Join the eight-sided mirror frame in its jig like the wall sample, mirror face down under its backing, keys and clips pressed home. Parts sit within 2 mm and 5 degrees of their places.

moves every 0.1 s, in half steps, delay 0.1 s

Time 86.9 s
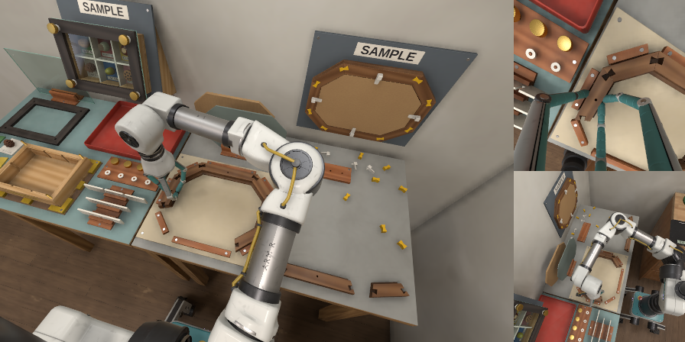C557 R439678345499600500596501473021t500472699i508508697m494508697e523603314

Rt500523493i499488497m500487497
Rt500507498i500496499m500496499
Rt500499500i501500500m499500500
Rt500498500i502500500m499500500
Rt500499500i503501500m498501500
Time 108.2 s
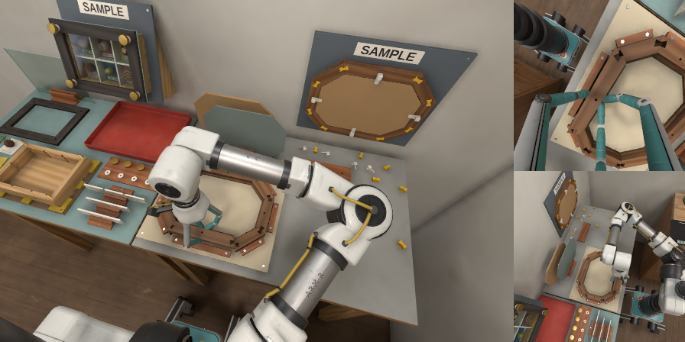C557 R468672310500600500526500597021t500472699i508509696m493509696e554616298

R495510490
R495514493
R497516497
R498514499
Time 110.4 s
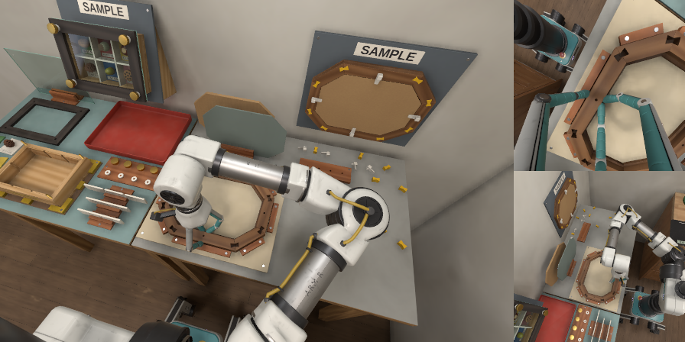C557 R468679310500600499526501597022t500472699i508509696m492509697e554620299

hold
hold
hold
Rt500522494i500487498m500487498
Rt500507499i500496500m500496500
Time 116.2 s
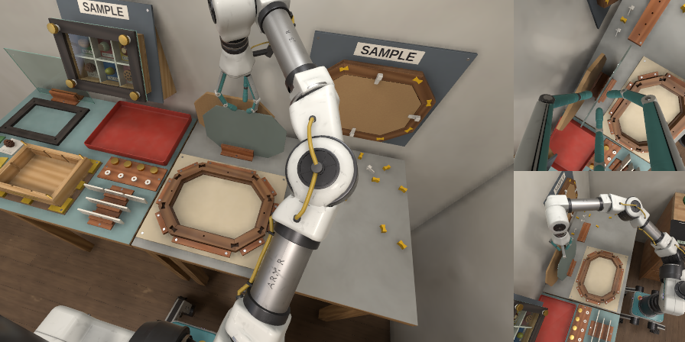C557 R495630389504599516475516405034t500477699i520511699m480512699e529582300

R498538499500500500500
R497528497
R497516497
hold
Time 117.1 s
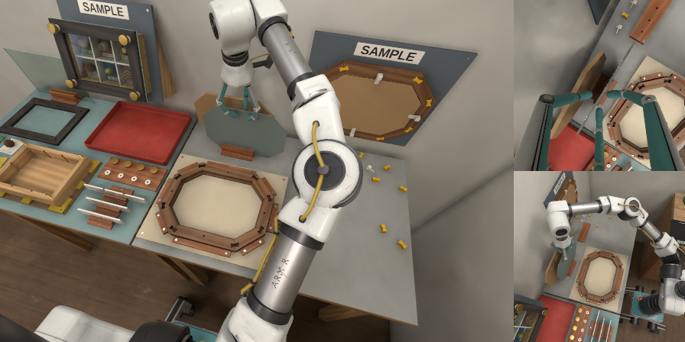C557 R495636389504599516475516404034t500477699i520511699m480512699e532585300

Rt500505500
Rt500505500i496498500m504498500
Rt500505500m504498500
Rt500505500i496498500
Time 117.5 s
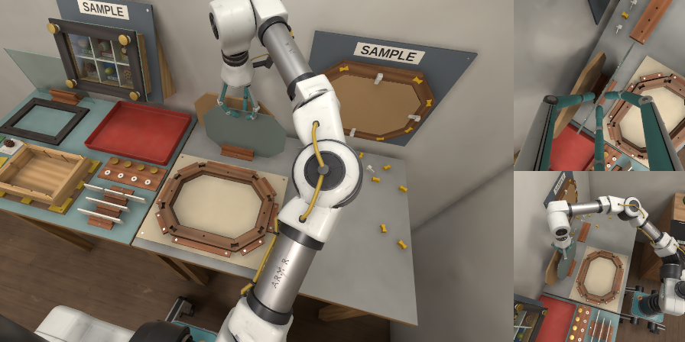C557 R495636389504599516475516404021t500484699i515509699m485509699e532585300

Rt500505500i496498500m504498500
Rt500505500i496498500m503498500
Rt500505500i496498500m503498500
Rt500505500i496498500m504498500
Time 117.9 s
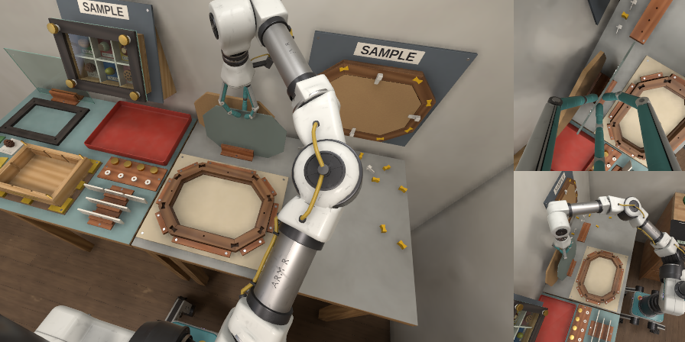C557 R495636389504599516475516404011t500490700i511507699m489507699e532585300

Rt500500499i496497500m504498500
Rt500499500i496497500m504497500
Ri496496500m504497500
Ri495496500m504497500
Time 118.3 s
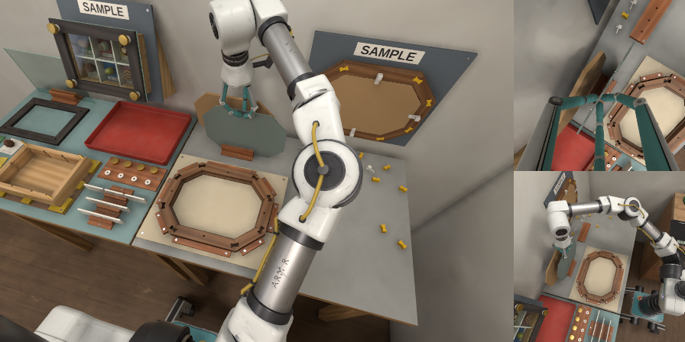C557 R495636389504599516475516404007t500490700i508505700m492506700e532585300

Rm505496500
Rt500504499i495496498m504496498
Rt500512495i487491493m513491493
Rt500518492i478486488m521487488
Rt500520491i476484486m523485487
Ri477484487
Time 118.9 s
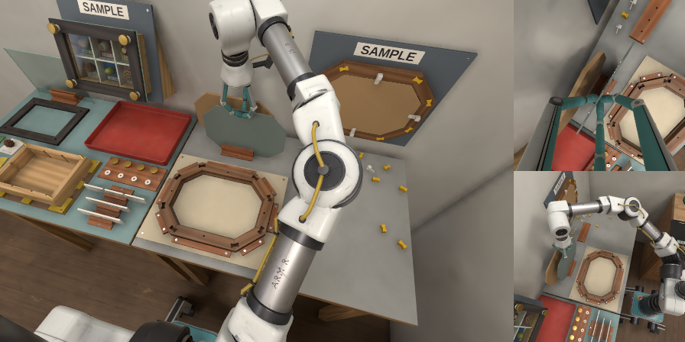C557 R495637389504599515475516404001t500492699i504505700m496505699e532585300

R498490499
R498478499
R497456497
R495432496
R492424488
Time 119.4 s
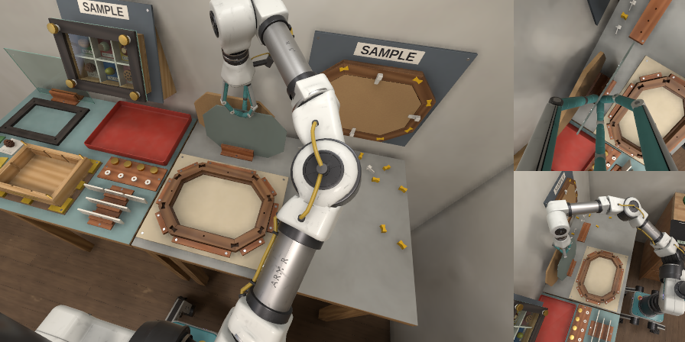C557 R495635389504599515475515404000t500492699i504505699m496505699e531585300

R488436477
R486462461498500499500
R481480445497500500500e519484477
R473488424e534486469
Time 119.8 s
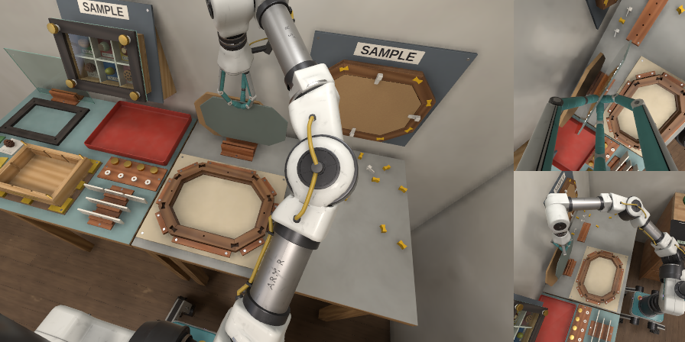C557 R494626387504599515475516404000t500493698i504504699m496504699e529581299

R467492406496500502500t500518493e541484461
R462494391493500502500e542484457
R458496383493500502500
R456496376493500502500
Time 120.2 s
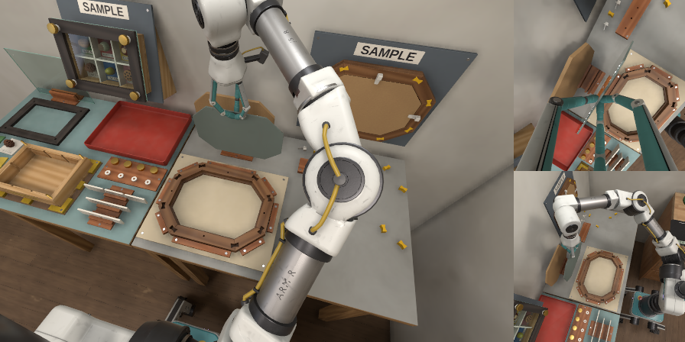C557 R490625374504599513475514404000t500492699i504504699m496504699e535578293

R456494373492500501500
R456496373490500502500
R457496374490500502500e531490461
R457496374e528490461
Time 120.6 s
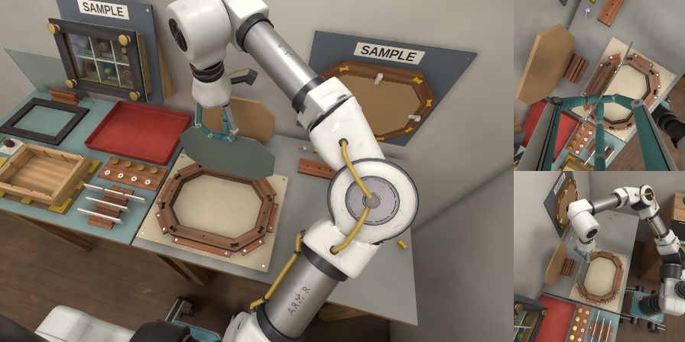C557 R483625354503599510475510404000t500492699i504504699m496504699e541575285

R456494373493500502500e524486460
R456494373493500502500e521488463
R456496376490500502500e517488467
R459496381e515490470
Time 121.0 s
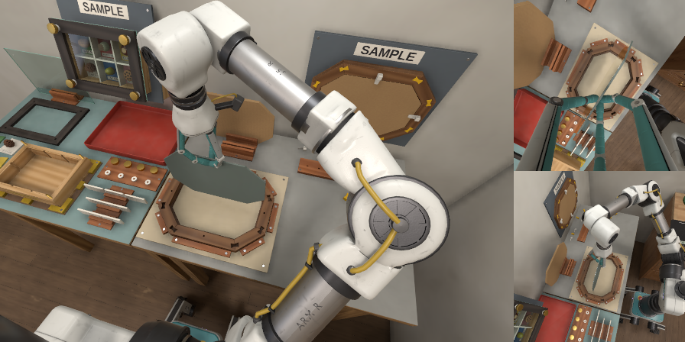C557 R476625334502600506475507403000t500492699i504504699m496504699e545573278

R462496391492500501500e512490474
R467496406493500502500e512494476
R473500424
R479504445496500502500
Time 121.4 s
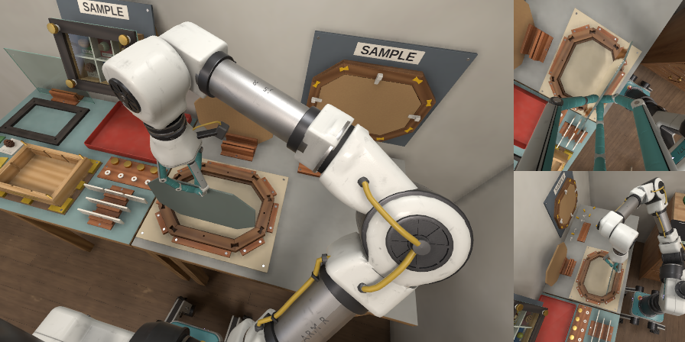C557 R470625316501600502475503403000t500492699i504504699m496504699e546570274

R484512463
R490514478497500500500
hold
hold
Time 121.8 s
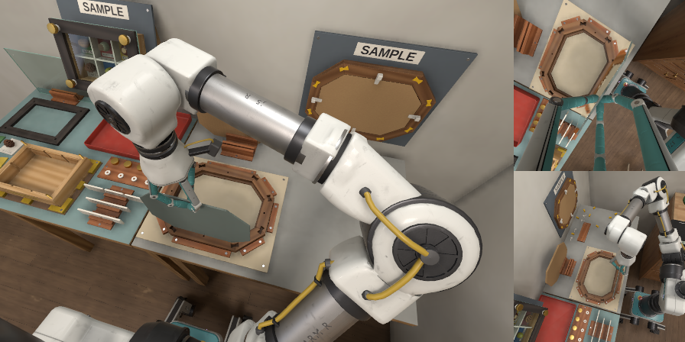C557 R468627309500600501475501403000t500492699i504504699m496504699e547570272

hold
R497496497
hold
hold
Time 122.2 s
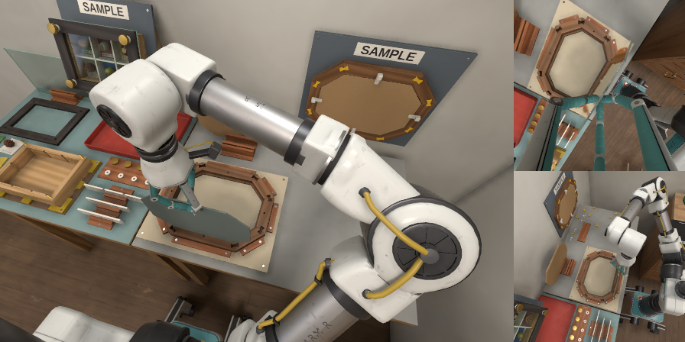C557 R468628309500600500475500403000t500492699i504504699m496504699e547571272

R496498499t500516493i480487489m519487490
R496502502500498500500t500515495i482488491m517489492
R496506502t500514495i484489492m516489492
R496506502t500513496m515490493
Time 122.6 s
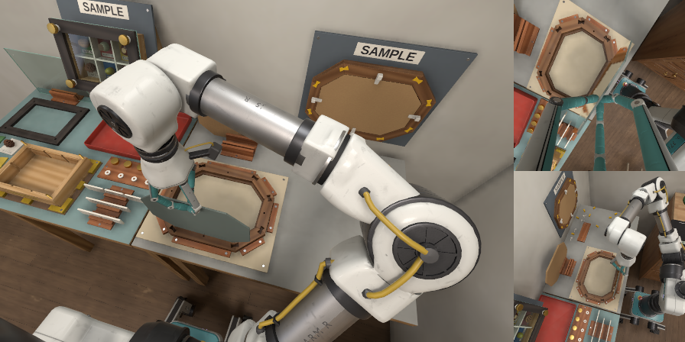C557 R467629309500600500475500403000t500492699i504504699m496504699e547571273

R496504499t500512495i486490492m514490493
R497502497i486490493
R499500502497500500500m513491493
R501498508494500500500t500512496m513491494
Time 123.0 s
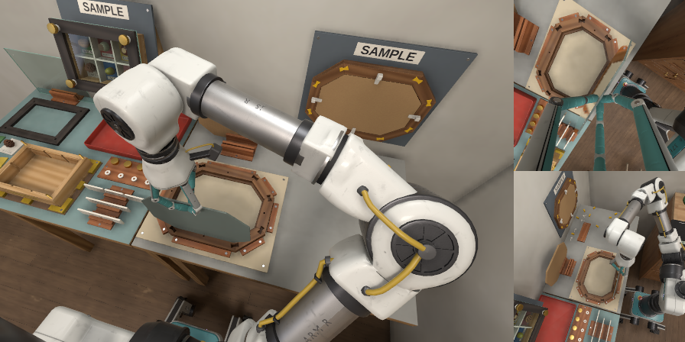C557 R467630309500600500476500403000t500492699i504504699m496504699e547571273

R503498521487500502500i487491494
R507498532483500504500t500511496
R509502545476500506500
R513504556472500508500
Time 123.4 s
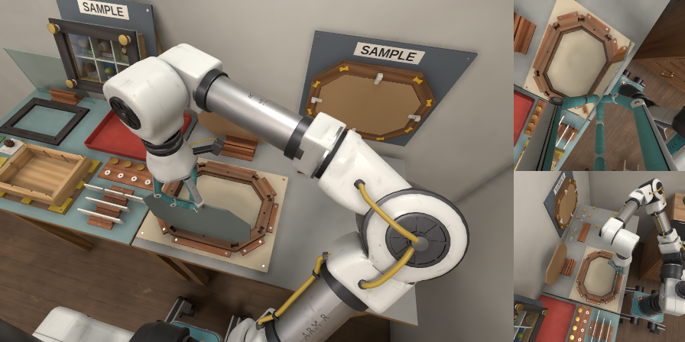C557 R468631312499600495476494403000t500492699i504504699m496504699e547573276

R515510568467500508500e486538556
R518516578464500509500
R520524585464500509500m512492494
R521530586467500508500
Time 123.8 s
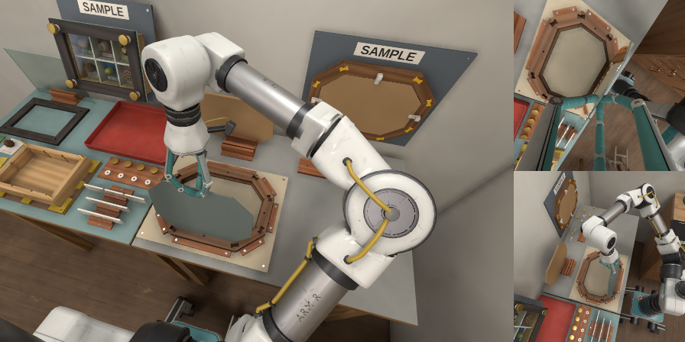C557 R470632321494597478476477406000t500492699i504504699m496504699e545578285

R521542586471500507500
R519548582475500505500
R517554575480500504500
R516558571483500504500e467540548
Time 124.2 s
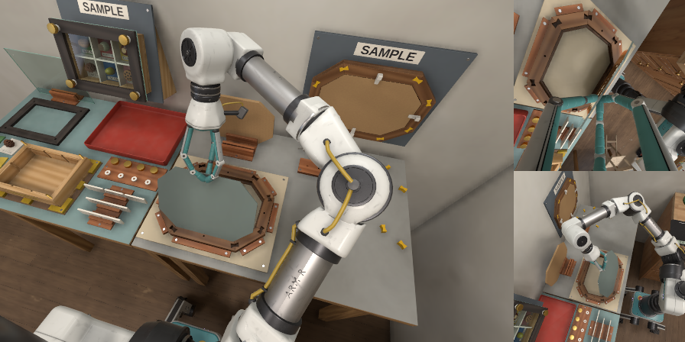C557 R474637334490591460478459411000t500491699i504504699m496503699e540587296

R514564564487500502500e465530541
R513566559492500501500e466530537
R513572553494500500500e474538533
R512574547
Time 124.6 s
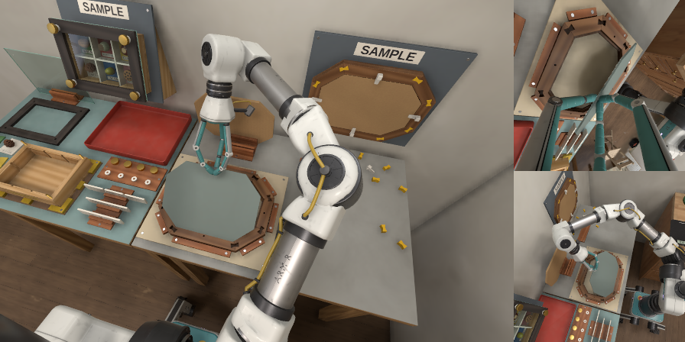C557 R477647344487587452479451416002t500489700i504503699m496503698e534593304

R510578540499500502500
R507576535
R505568525500500500500i488491494
R503560518
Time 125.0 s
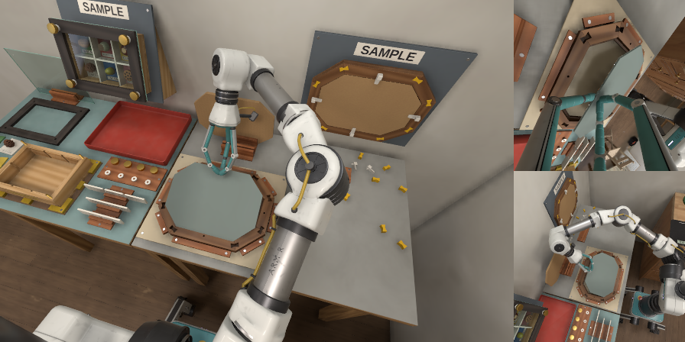C557 R479659352487586450479448417004t500486701i503504699m496504698e532600308

R501550511
R499542507
R499530504504500498500
R499520502
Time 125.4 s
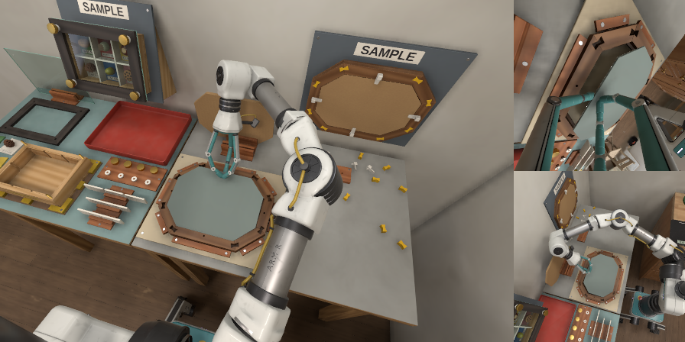C557 R479668354487585449479447417006t500484702i503505698m496504698e531605311

hold
hold
R498498499504500498500
hold
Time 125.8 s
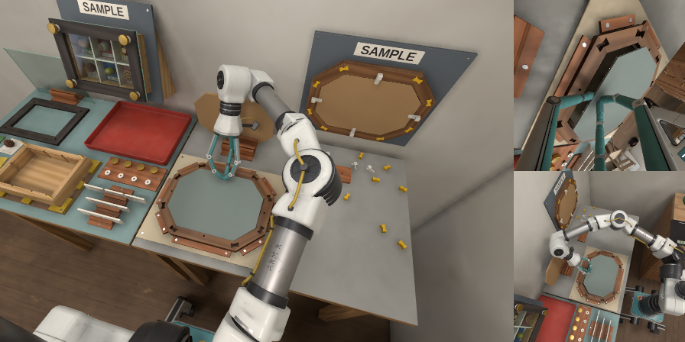C557 R480671354487585450479448417007t500482702i504505698m496504698e531606311

hold
R496498502
R496498505
R498498506
R499496507
hold
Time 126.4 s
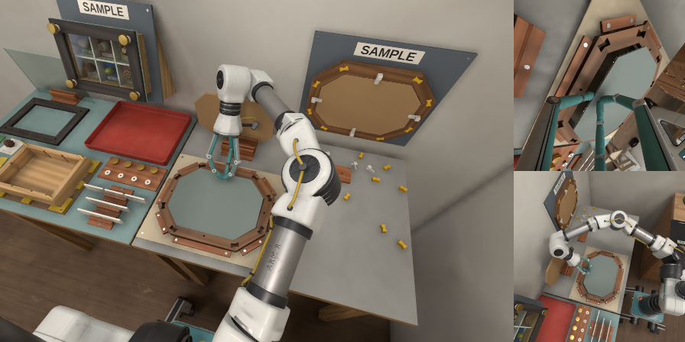C557 R479671355487586450479448417007t500483702i504505698m496504698e530606311

hold
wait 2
R499498502
hold
R499498502
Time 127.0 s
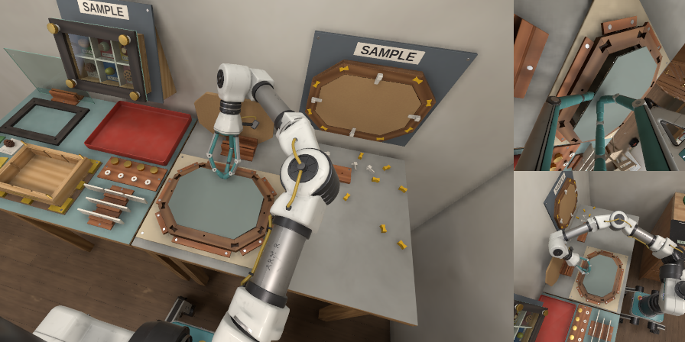C557 R480671356487586450479448417007t500483702i504505698m496504698e530606312

hold
hold
hold
R497496495
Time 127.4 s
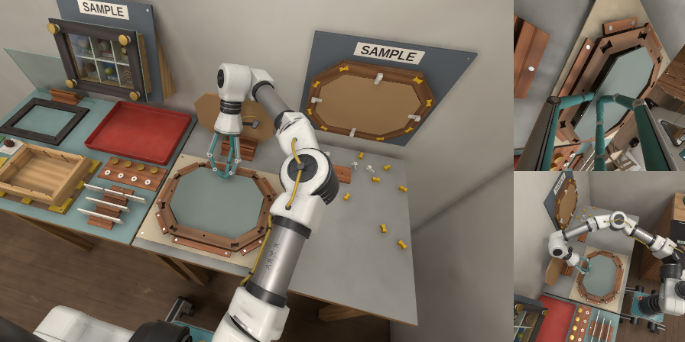C557 R480671356487586450479448417006t500483702i504505698m496504698e530607312

R495496490
R495496488
R495498488
R495498490
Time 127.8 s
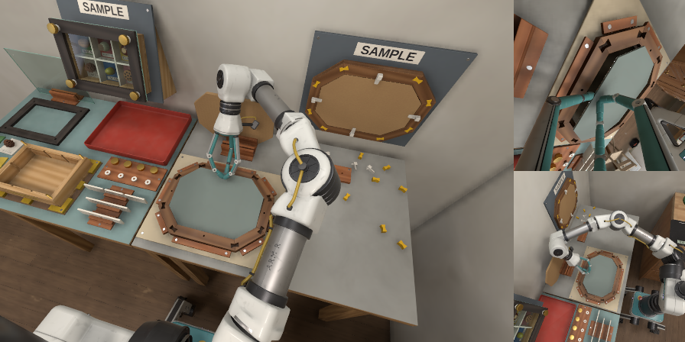C557 R480671355487586450479449417006t500483702i504504698m496504698e530606311

hold
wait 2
R497496497503500500500
hold
hold
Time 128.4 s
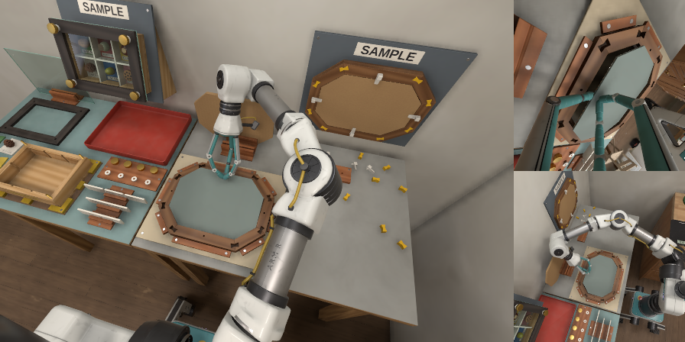C557 R480671355487586451479449417006t500482702i504503698m496503697e531606311

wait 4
Ri488491495m511493495
Ri489491495m511492496
R497498497500500500500t500517494i493493496m507494497
Rt500502497i508502500m492503501
Rt500485498i526512502m475513502
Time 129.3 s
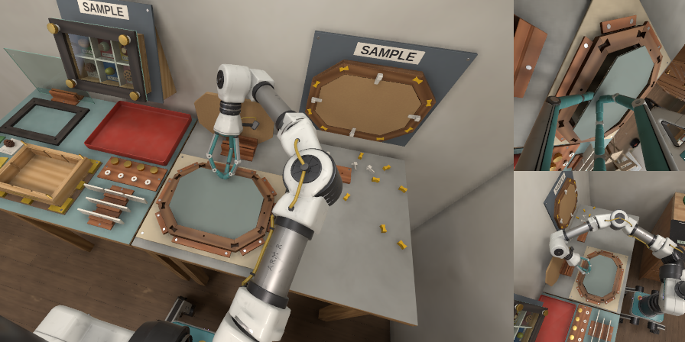C557 R480671355487586451479449417006t500483702i504504698m496503697e531606311

Rt500479498i531516502m469516502
Rt500479498i525514501m475514501
Rt500489499i511506500m489506500
Rt500496500i502501500m498502500
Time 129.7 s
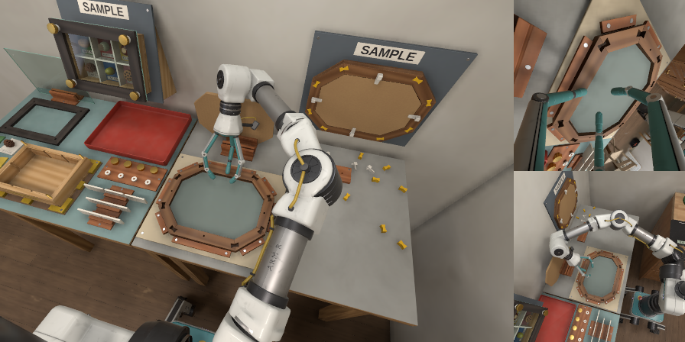C557 R479671355487586451479449417062t500463699i533518700m467518699e531606311

Ri499500500m501500500
hold
R497498495t500498501i499500500
R497498495497498500500i499500500m501500500
hold
